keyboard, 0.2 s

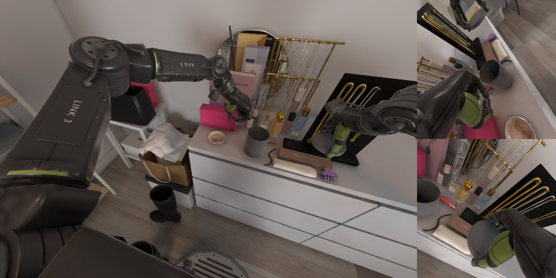R 364 344 316, 0 100 0, 32 0 95, 82, tips 16 -1 125, 21 96 126, 4 97 125, -12 91 122, -27 91 109. L 114 386 469, -2 99 10, -98 -4 20, 0, tips 17 -37 106, 19 -52 107, 7 -44 68, -10 -41 61, -21 -40 55. Camera 518, 0 72 70, 100 0 0

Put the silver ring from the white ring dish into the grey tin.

R> x15 thumb -1 -1 1 L> d14 r4 s7 k1 q1 j1
